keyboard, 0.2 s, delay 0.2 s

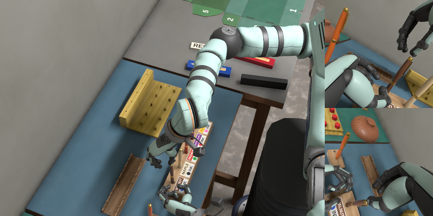R 3 992 598, 17 99 2, -98 17 -10, 16, tips 13 25 104, 18 54 105, 3 54 105. L 28 1071 576, -9 23 97, 100 -1 10, 8, tips 14 -25 90, 15 -54 91, 6 -37 62. Base. Camera 1999, 0 78 62, 100 0 0

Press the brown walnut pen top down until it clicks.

R> d2 f1 s1
